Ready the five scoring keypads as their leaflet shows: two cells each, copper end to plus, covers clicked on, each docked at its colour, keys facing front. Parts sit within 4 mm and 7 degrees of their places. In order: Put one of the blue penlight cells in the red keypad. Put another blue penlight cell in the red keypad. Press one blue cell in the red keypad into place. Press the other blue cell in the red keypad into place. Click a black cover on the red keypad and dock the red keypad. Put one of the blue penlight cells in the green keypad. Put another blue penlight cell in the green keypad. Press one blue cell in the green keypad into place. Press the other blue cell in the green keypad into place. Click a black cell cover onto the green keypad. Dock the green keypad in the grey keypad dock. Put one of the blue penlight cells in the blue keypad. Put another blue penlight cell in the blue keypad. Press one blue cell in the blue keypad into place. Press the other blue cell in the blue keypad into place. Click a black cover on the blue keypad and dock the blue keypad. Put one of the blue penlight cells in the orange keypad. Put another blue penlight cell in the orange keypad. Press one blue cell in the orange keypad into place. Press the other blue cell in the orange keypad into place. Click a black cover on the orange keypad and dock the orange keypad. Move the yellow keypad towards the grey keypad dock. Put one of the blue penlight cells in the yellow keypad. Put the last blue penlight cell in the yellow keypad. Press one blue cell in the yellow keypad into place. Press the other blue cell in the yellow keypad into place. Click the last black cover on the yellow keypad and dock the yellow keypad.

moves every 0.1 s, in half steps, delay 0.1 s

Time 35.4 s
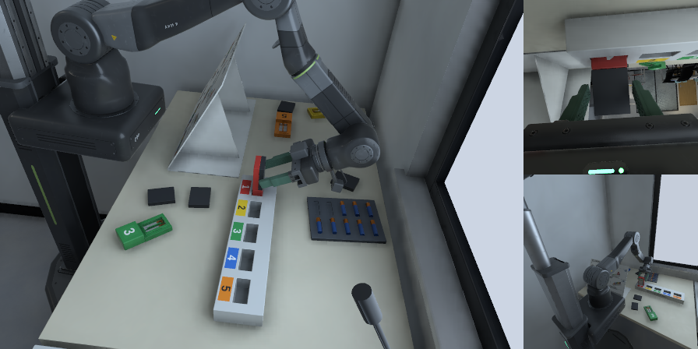C539 R506646427412546510489501401059e505548450

R524466498499500488500
R530456497498500482500
R526464498498500482500
R512480499
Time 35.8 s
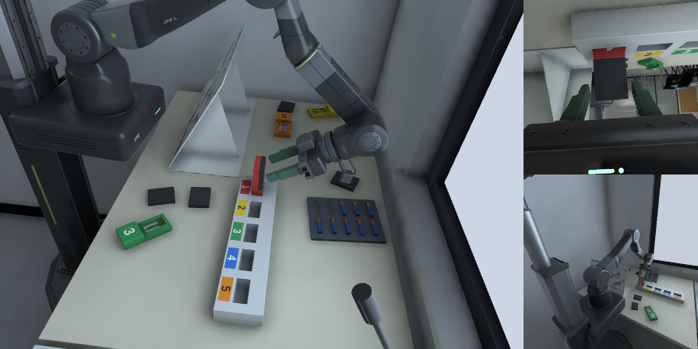C539 R511640427416553510489501401058e503542451

hold
hold
R502494500491506495462
R506490495481512490500
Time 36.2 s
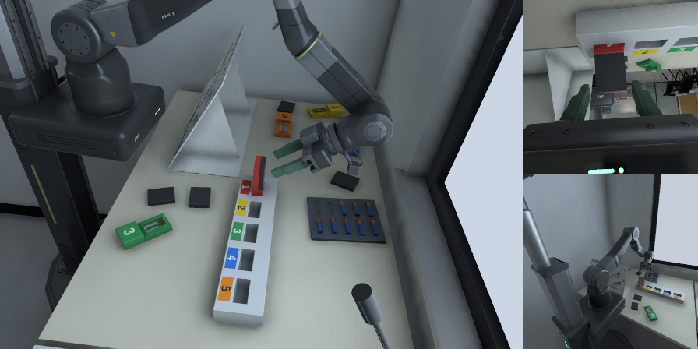C539 R513637426418557510489501401058e502539451

R515494487474518482500
R524506478468526477500
R533518471461534474500
R537528468459540470500
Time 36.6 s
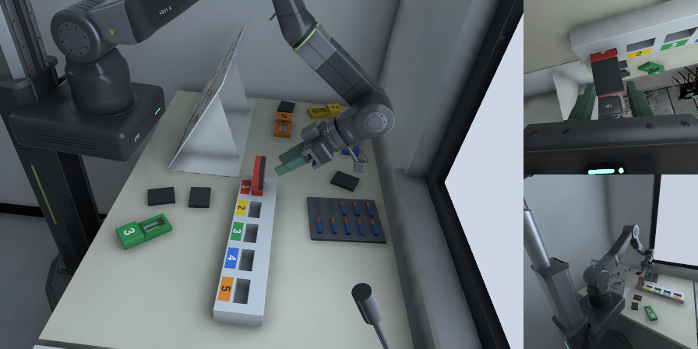C539 R516637424427568509475486404033e499534450

R539532466461544468500
R539534466463546465500
R541534468465548465500
R541532468469550467500
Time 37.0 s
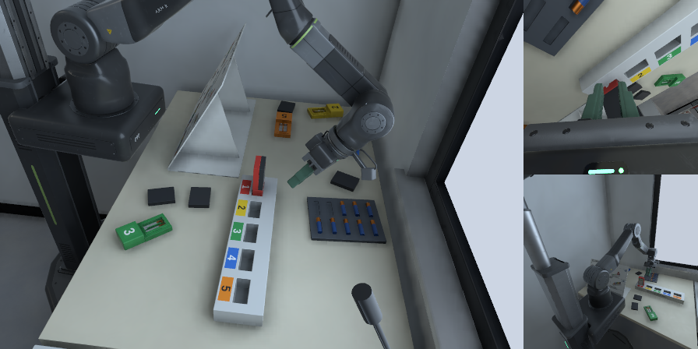C539 R525644416447584507442469424020e497532447

R541532468473552466500
R539534468477554464500
R536536473480554464500
R530536477485552465500
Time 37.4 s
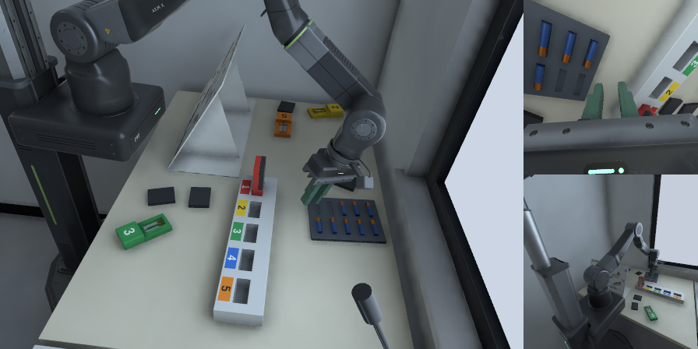C539 R534651409471596504412475459020e495530443

R523532484489546469500
R515526489492538475500
R508520495494528482500
R504514500497520488500
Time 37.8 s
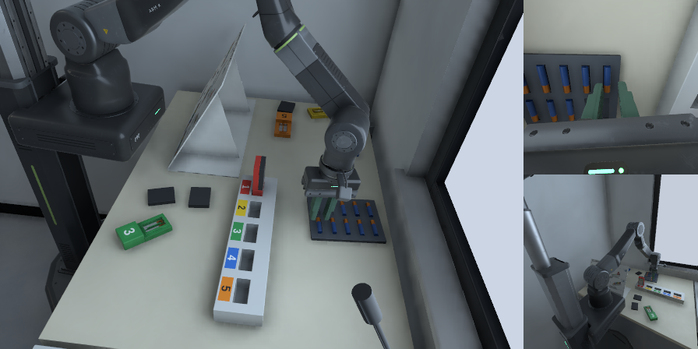C539 R539658405494600501400494494020e494530441

R500506502499510492500
hold
hold
hold
